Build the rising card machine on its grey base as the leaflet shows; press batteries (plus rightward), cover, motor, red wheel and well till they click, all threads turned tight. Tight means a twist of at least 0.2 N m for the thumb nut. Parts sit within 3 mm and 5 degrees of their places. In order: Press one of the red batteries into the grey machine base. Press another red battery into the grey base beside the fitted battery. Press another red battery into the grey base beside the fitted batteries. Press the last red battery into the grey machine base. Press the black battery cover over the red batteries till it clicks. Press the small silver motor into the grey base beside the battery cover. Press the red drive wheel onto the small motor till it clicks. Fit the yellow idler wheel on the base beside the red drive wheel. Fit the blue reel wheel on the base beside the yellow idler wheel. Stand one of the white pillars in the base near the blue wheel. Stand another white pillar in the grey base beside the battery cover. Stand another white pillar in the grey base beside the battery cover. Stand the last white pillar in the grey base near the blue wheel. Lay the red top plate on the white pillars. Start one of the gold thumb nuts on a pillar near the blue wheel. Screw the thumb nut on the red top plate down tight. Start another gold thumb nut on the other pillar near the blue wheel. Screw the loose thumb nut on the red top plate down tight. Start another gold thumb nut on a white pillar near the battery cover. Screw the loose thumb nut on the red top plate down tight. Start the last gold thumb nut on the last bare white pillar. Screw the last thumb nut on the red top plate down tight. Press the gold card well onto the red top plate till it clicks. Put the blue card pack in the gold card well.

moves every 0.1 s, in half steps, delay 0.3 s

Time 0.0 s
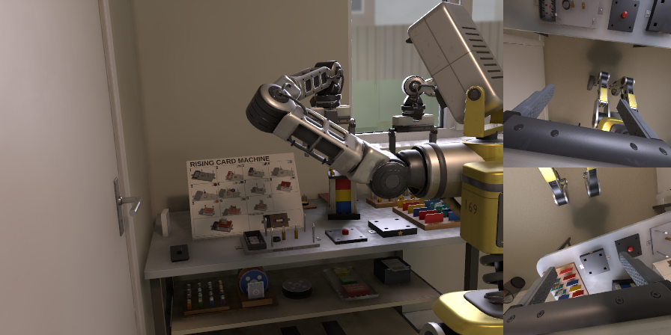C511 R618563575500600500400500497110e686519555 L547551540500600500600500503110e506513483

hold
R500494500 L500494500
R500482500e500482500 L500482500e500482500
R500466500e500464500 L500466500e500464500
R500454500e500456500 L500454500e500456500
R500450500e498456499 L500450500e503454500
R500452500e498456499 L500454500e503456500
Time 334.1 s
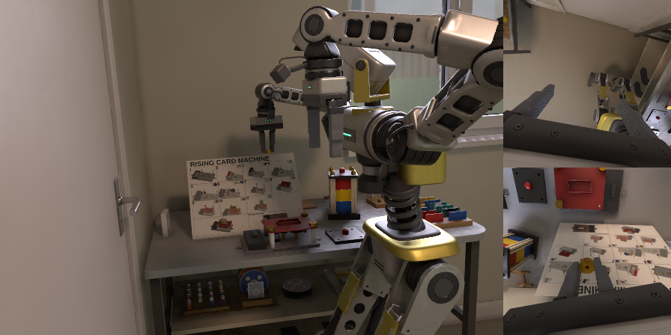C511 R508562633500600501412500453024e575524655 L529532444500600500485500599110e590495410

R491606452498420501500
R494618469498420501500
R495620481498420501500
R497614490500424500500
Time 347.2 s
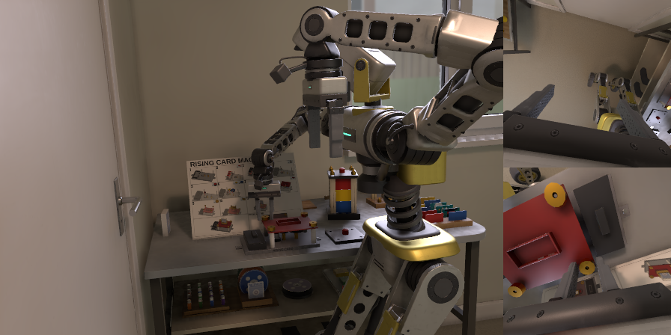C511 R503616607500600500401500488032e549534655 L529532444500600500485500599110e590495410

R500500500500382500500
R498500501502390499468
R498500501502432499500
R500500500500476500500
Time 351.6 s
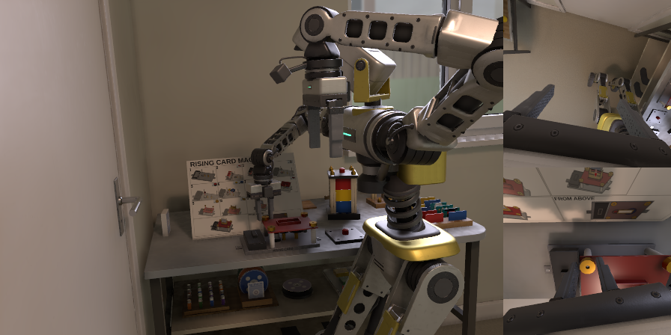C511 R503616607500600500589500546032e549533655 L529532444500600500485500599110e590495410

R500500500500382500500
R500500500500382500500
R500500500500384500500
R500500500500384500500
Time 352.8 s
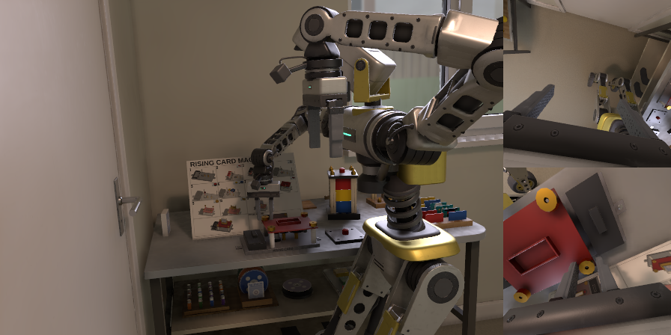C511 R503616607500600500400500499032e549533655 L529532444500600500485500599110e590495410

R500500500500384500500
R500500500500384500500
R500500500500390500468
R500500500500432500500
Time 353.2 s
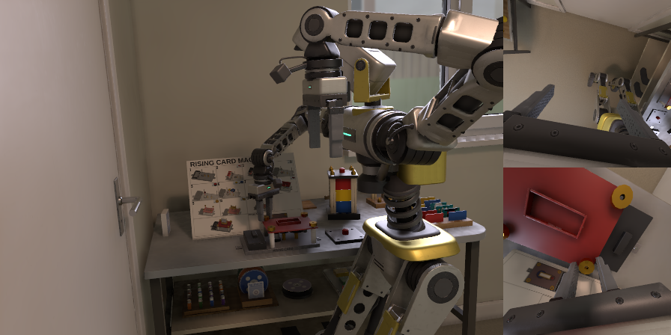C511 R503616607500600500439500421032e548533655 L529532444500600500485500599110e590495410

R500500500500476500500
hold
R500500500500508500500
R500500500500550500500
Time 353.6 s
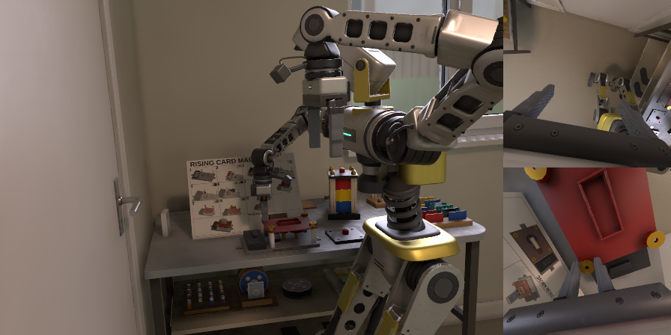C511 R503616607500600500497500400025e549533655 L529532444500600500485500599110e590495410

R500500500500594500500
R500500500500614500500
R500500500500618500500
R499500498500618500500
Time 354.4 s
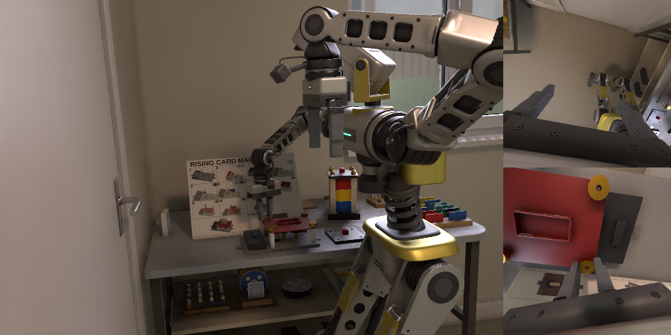C511 R503616607500600500408500461025e549533655 L529532444500600500485500599110e590495410

R499500498500618500500
R499500498500618500500
R499500498500618500500
R499500498500616500500
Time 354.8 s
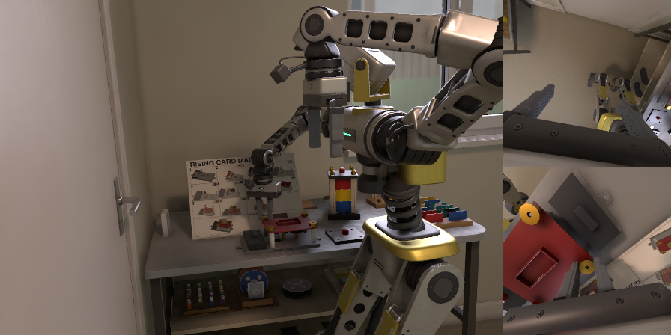C511 R503616607500600500412500547025e549533655 L529532444500600500485500599110e590495410

R499500498500616500500
R499500498500618500500
R497500500500618500500
R497500500500618500500
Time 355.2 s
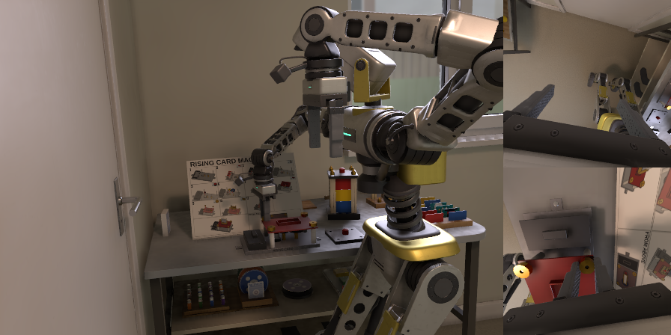C511 R503616607501600500481500598025e549533655 L529532444500600500485500599110e590495410

R497500500501618502500
R497500500501618502500
R498500501500616500500
R498500501500616500500
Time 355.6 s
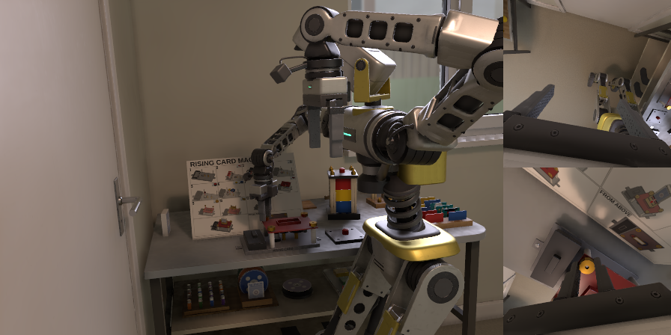C511 R503616607500600500565500576025e549533655 L529532444500600500485500599110e590495410

R498500501500610500500
R499500498500570500500
R499500498500526500500
hold
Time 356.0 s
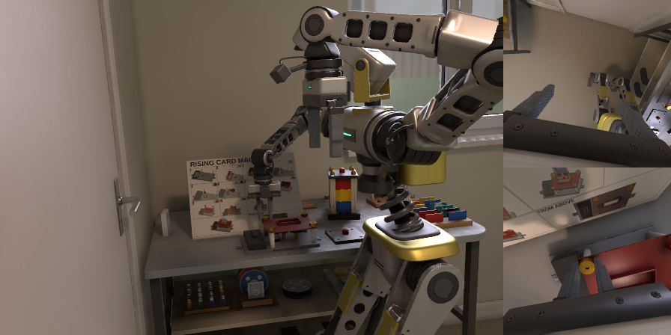C511 R503616607500600500600500499025e549533655 L529532444500600500485500599110e590495410

hold
R500500500500504500510
R500500500500502500509
hold
R500500500
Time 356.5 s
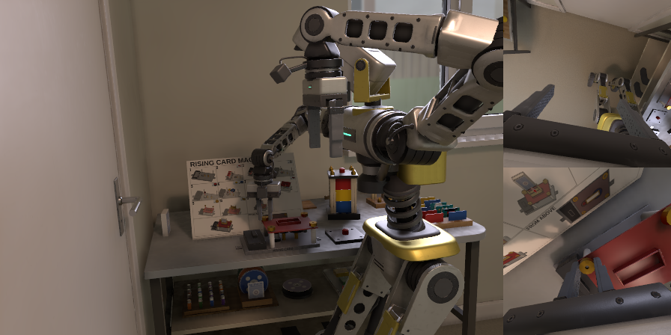C511 R503616607500600500598500479024e548533655 L529532444500600500485500599110e590495410

R500488500
R500466500
R500436503500486500500e516464501
R500406503500466500500e526454501
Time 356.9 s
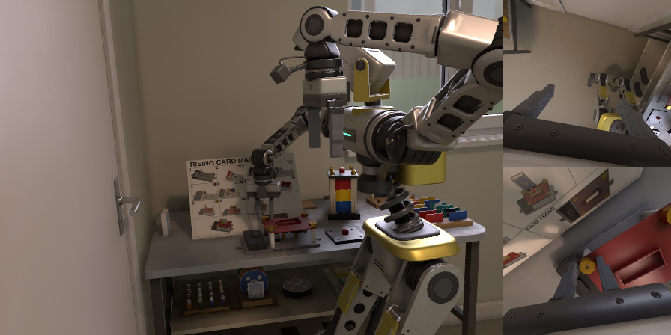C511 R503616607500600500598500478033e548533655 L529532444500600500485500599110e590495410

R500388507500454500500e534450499
R502382513500448500500
R503382520500446500507
R506382531499444498500
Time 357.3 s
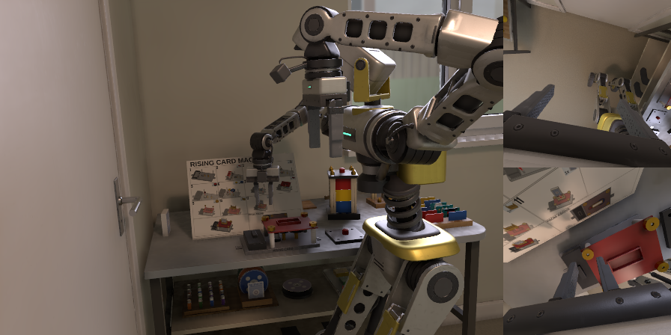C511 R503599607500600500600500495033e552526655 L529532444500600500485500599110e590494410

R507396552499444498500
R508418577500446500500
R511446600500446500500e563480487
R514476615502446499500e556494490
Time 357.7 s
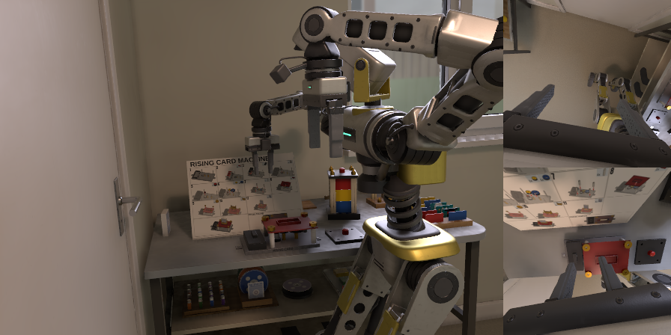C511 R503574613500600500593500535040e562515654 L529533444500600500485500599110e590495410

R515496622502446499500
R514502625502444499500
R514502625502444499500
R516502626502446499500
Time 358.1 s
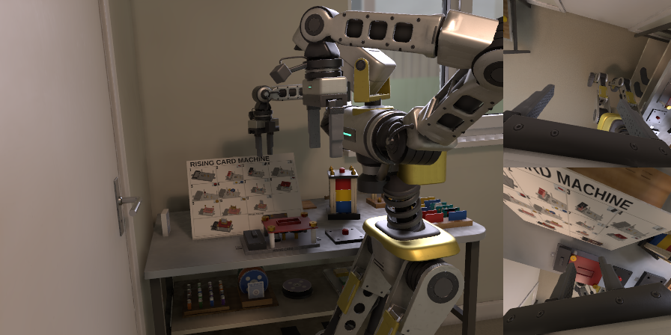C511 R506564636500600500572500570040e576510651 L529532444500600500485500599110e590495410

R516502626503446500500
R514502625503446500500
R513510620503446500500e477524513
R512522612502448499500e470526513
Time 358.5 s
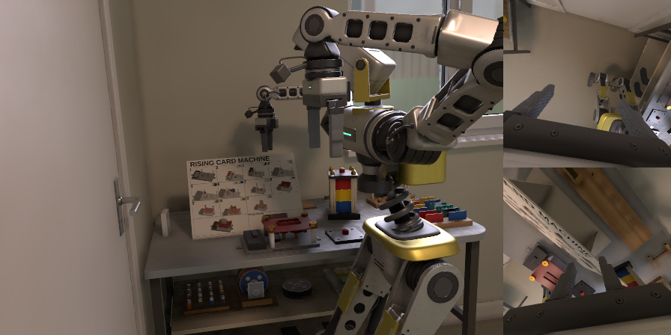C511 R509564663500600499537501593040e580511651 L529533444500600500485500599110e590495410

R508532587502458499500e473524511
R505538549503470500500
R501530522503482500500
R500514507
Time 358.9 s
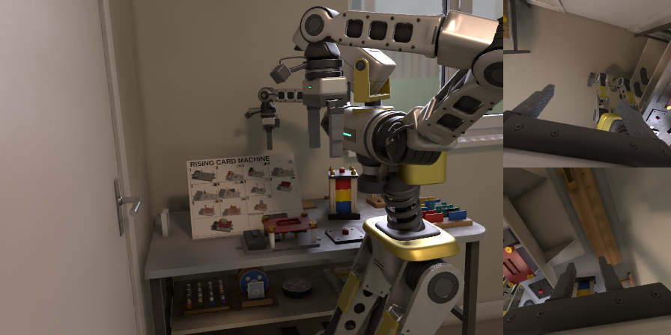C511 R512567688500600499499501600040e576516653 L529532444500600500485500599110e590495410

hold
hold
hold
B504500500
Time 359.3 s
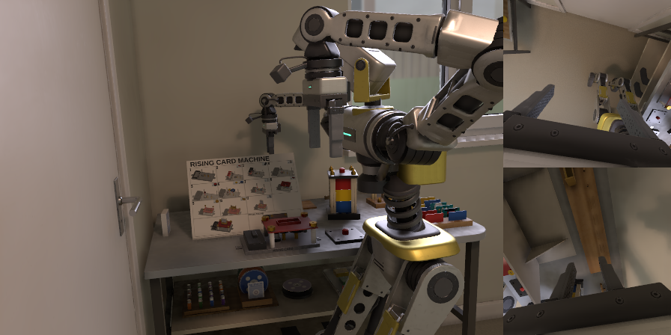C511 R513572692500600500488500599040e574518654 L529532444500600500485500599110e590495410

B513500500
R497502500 B526500501
B540500501
B550500501
B557500501
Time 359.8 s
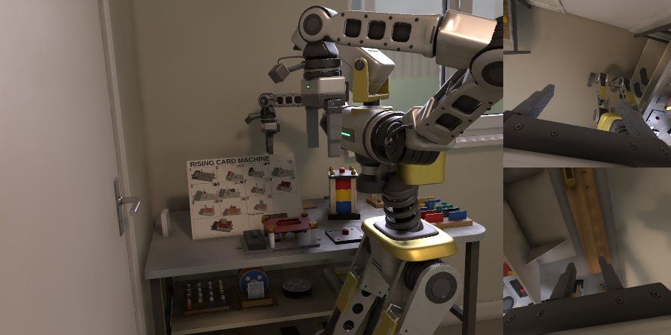C511 R511572692500600500488500599040e572518653 L527532444500600500485500599110e588495410

B560500502
B560500502
B556500501
B550500501
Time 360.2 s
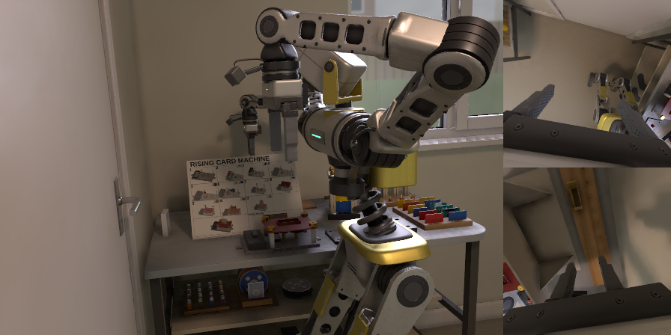C511 R490572688500600500488500599040e551518650 L506532441500600500485500599110e568495406

B540500501
B528500501
B515500500
hold
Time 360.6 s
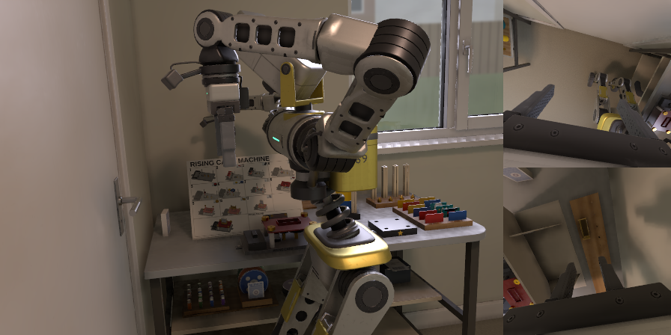C511 R464572684500600500487500599040e526518646 L482533436500600500484500599110e543495403

hold
hold
hold
hold
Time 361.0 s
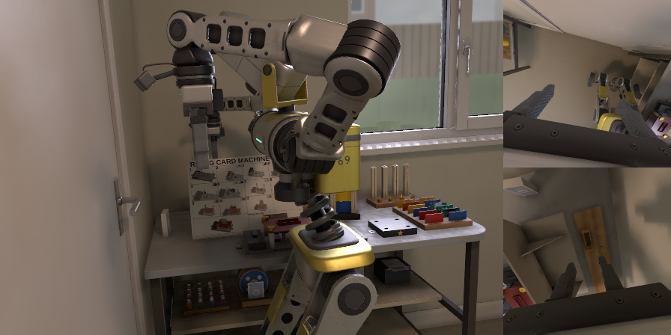C511 R455572683500600500487500599040e517518645 L474533435500600500484500599110e535495401

hold
hold
R503510500
R506524501
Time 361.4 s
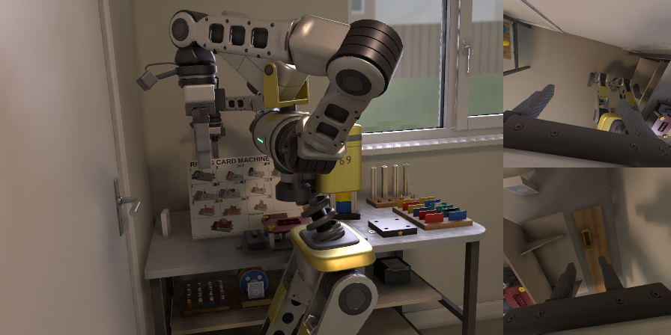C511 R456572683500600500487500599040e518518645 L474532435500600500484500599110e536495401

R503558500
R500590500
R500608500500502500500
R501612502
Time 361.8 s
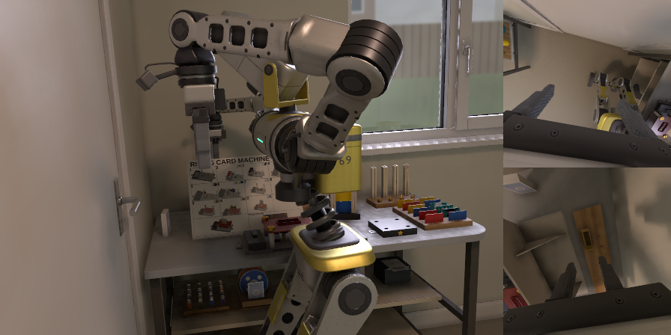C511 R457576683500600500487500599040e518518645 L474532435500600500484500599110e536495401

R502606499500500500500
R502594499
R500572500
R500546500
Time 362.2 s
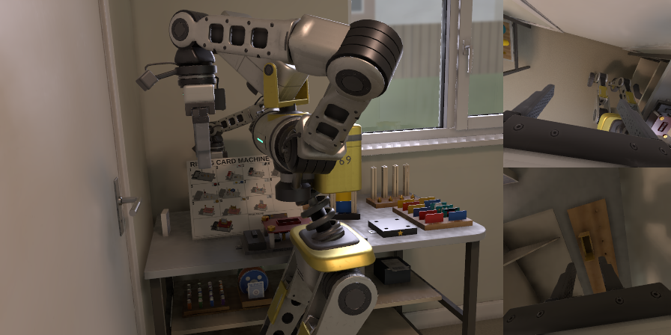C511 R457600683500600500488500599040e515522646 L474532435500600500484500599110e536495401

R500520500
hold
R501500502
hold
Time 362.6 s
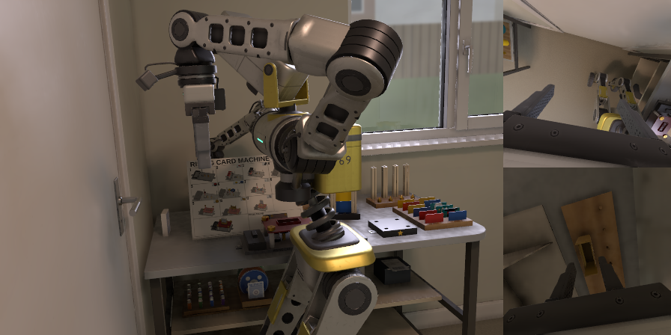C511 R457614683500600500488500599040e510525647 L474532435500600500484500599110e536495401

R500500500
hold
R502500499
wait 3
R500516500
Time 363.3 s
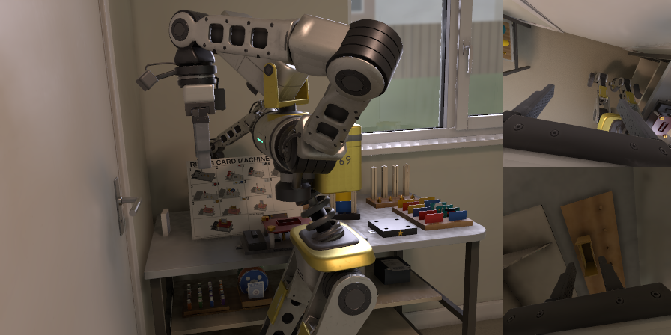C511 R457614683500600500488500599040e510525647 L474532435500600500484500599110e536495401

R500534500
R498546501
R500550500
R500544500
R500534500
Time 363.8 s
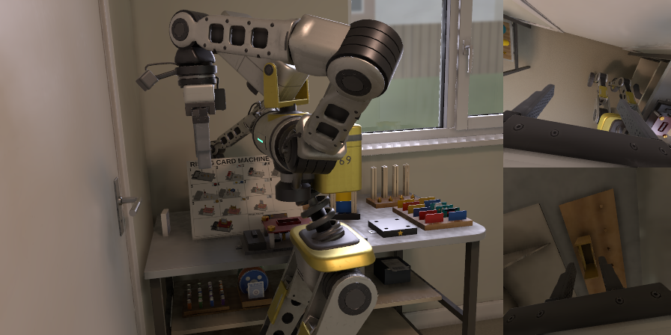C511 R457618683500600500488500599040e509527647 L474532435500600500484500599110e536495401

R500520500
hold
hold
R500498500500500500460
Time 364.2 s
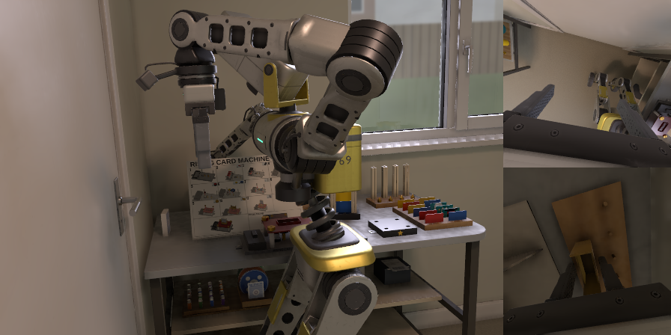C511 R457627683500600500488500599040e504530647 L474532435500600500484500599110e536495401

hold
R500500500
hold
hold
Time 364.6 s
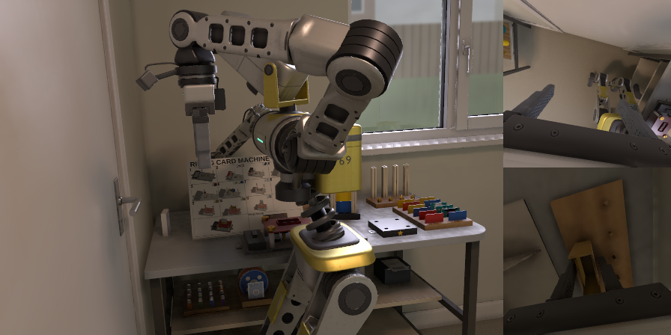C511 R457628683500600500488500599027e503530647 L474532435500600500484500599110e536495401

hold
R500480500
R500456500e530490500
R500428500e537482500
R500408500e542474496
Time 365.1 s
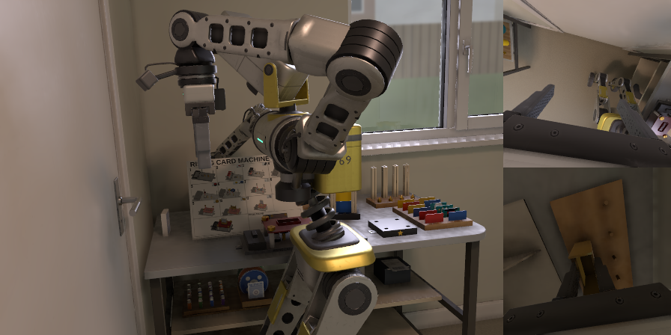C511 R457627683500600500488500599027e503530647 L474532435500600500484500599110e536495401

R500396500
R500390500
R500388500
R500388500
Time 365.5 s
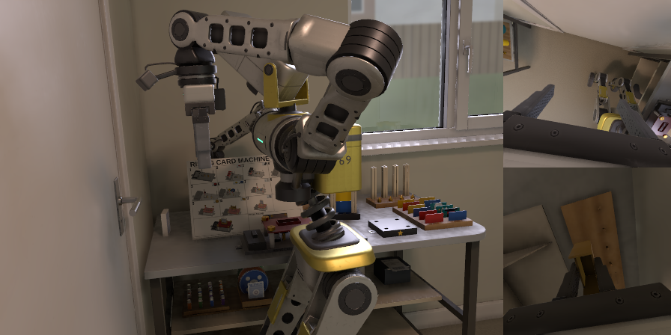C511 R457610683500600500488500599027e511526647 L474532435500600500484500599110e536495401

R500396500
R500406500e508490497
R500430500
R499456498
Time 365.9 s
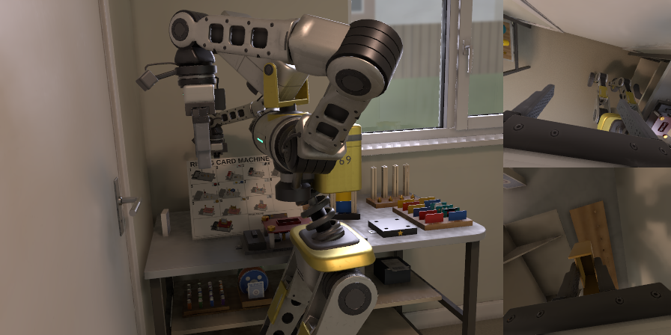C511 R457585683500600500488500599027e517520645 L474533435500600500484500599110e536495401

R500482500
R498496501
hold
R500500500
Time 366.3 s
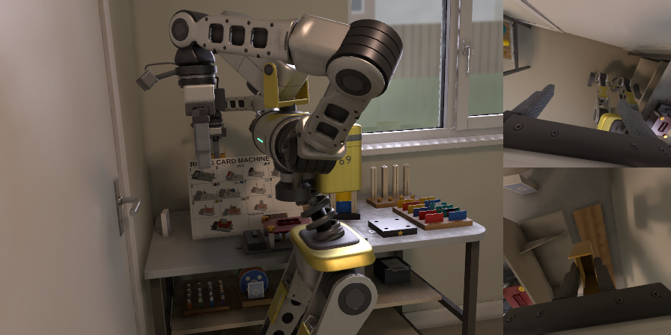C511 R457572683500600500488500599027e519518645 L474532435500600500484500599110e536495401

B499500500
B493500500
B483500500
B471500499
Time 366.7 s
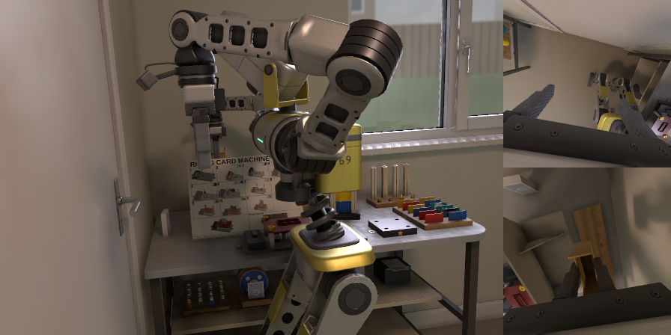C511 R457572683500600500488500599027e518518645 L474532435500600500484500599110e536495401

B461500499
B451500499
B444500499
B439500498
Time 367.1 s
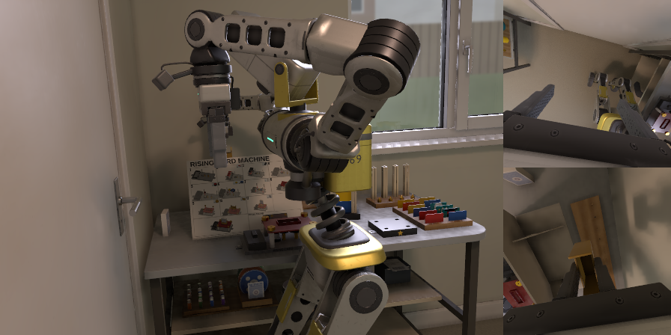C511 R466572684500600500488500599027e525518646 L483533437500600500484500599110e542495402

B437500498
B437500498
B438500499
B442500499
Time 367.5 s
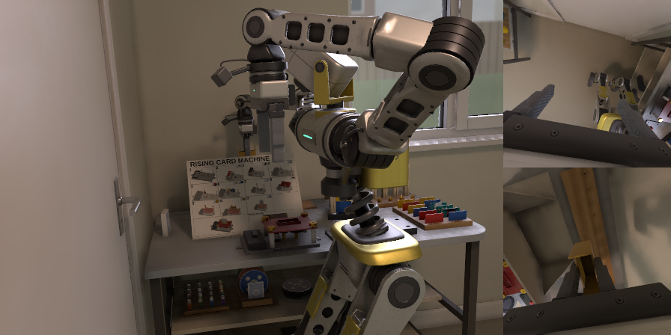C511 R492572689500600500489500599027e549518650 L508532441500600500485500599110e565495406

B449500499
B457500499
B467500499
B478500499
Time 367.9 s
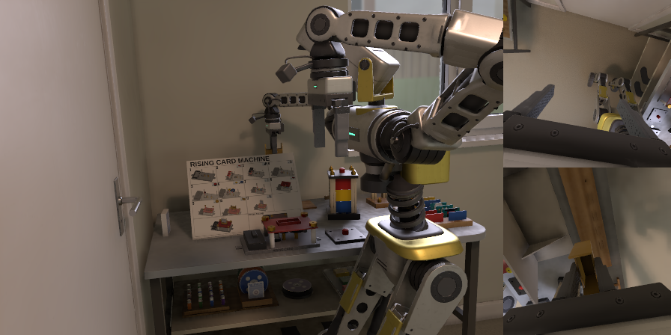C511 R519572693500600500489500599027e577518654 L534532445500600500485500599110e592495410

B490500500
hold
hold
hold
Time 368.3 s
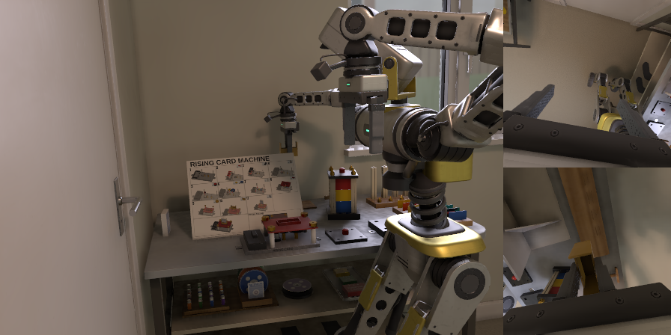C511 R533572695500600500489500599027e593518656 L547532447500600500485500599110e607495413

hold
hold
hold
R500476497
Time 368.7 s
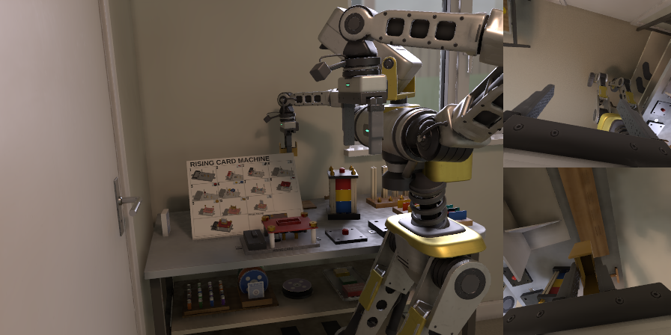C511 R532572695500600500489500599027e593518656 L546532447500600500485500599110e607495413

R499448488499500498500
R496428462
R493420432497498500500
R492436403496498498500e520470487
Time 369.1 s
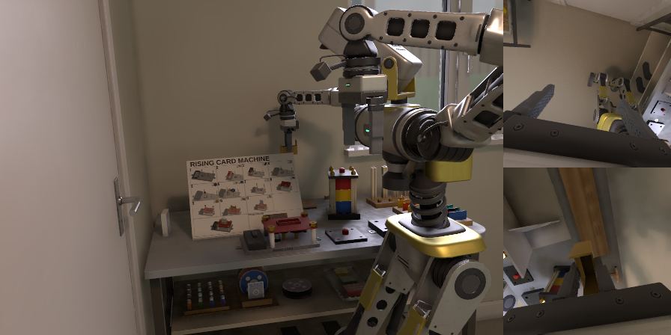C511 R532568695500600500489500599027e593518656 L546532447500600500485500599110e607495413

R489462383e519468485
R487482374496500498500
R486494370494498499500
R486500370493498498500
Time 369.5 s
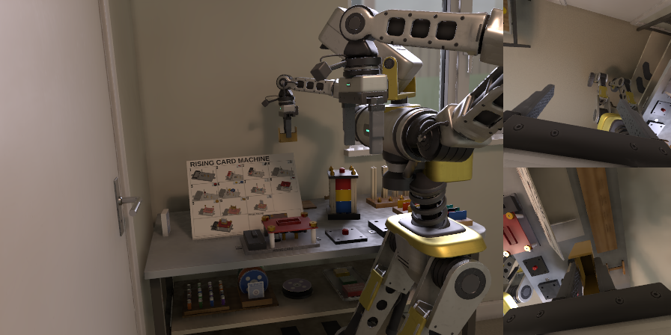C511 R531554678501600499488502599027e596512654 L546532447500600500485500599110e607494413

R486502370
R485502368494500499500
R485502368494500499500
R486508370493498498500
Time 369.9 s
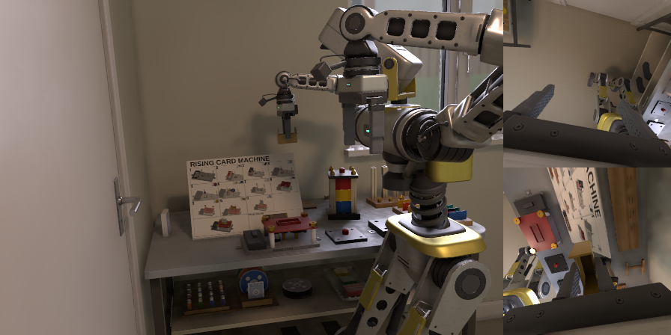C511 R528552650503600496487504599027e598509653 L546532447500600500485500599110e607495413

R487518371
R489546383494500499500e419540516
R489574400493500498500e418556515
R491598422493498498500
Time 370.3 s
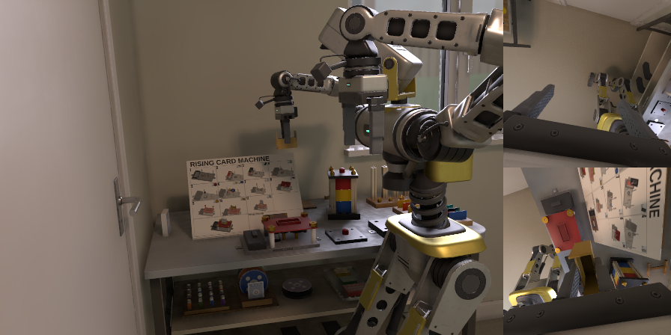C511 R525553622504600494487506599027e589510655 L546532447500600500485500599110e607495413

R492616440
R494624459494500499500
R497626472494500499500
R499622483
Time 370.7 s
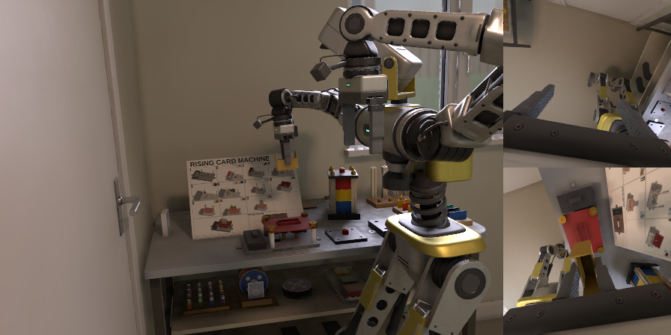C511 R523571602506599492486509599027e572520657 L546533447500600500485500599110e607495413

R500614490497498500500
R499588496
R499558498
R502528499
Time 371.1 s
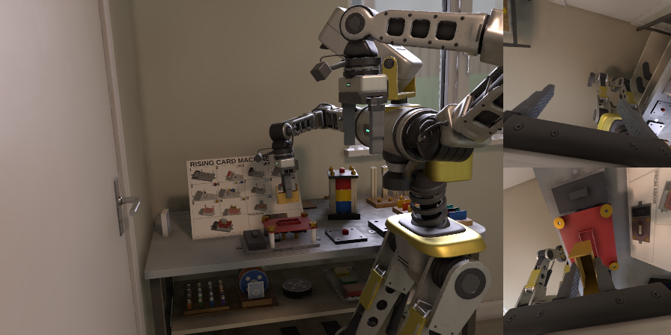C511 R523598597507599489486512598027e566534658 L546532447500600500485500599110e607495413

hold
R500500500
hold
hold
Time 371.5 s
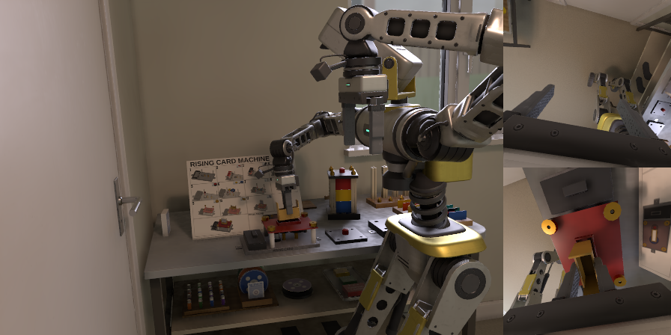C511 R523608596507599488485513598027e564541657 L546532447500600500485500599110e607495413

R500504500
R498508501
R496506501
R494504499498500501500
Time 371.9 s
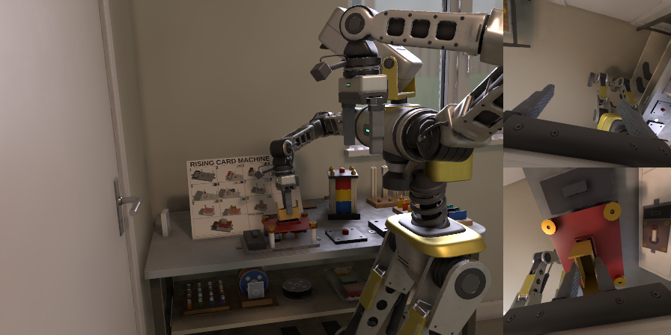C511 R522608596507599488485512598027e564541657 L546532447500600500485500599110e607495413

R497502500498500507500
R500504500498500511500
R500502503
R498500504501500502500
